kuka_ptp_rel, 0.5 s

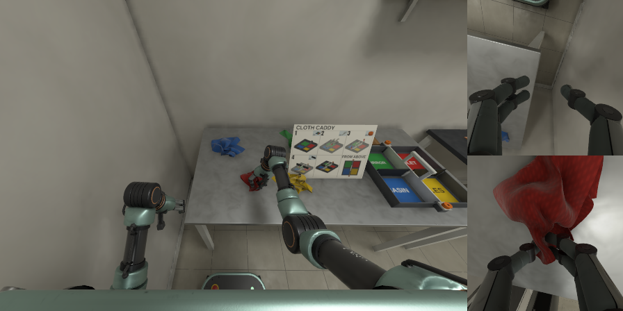R joints 30 -7 63 9 -96 95, 551 -113 837, -8 26 -96, -2 -97 -26, 3, tips 0 -12 147, 12 6 147, -12 9 147. L joints -10 5 131 4 -109 -77, 383 250 928, 21 0 -98, -17 98 -3, 44, tips 0 31 145, 12 -30 147, -12 -30 146. Torso joints 793. Base. Head 0 49. Camera 132 1 1552, 66 0 -75, 0 -100 0

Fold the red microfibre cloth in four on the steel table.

R: PTP_REL {A1 -0.03, A2 0.00, A3 0.06, A4 0.00, A5 -0.03, A6 0.00}
R: GRIP(32.8)
R: SET_thumb({thumb_x 0.0, thumb_y -32.3, thumb_z 8.9})
R: SET_index({index_x 0.0, index_y 30.9, index_z 5.9})
R: SET_middle({middle_x 0.0, middle_y 27.7, middle_z 6.0})
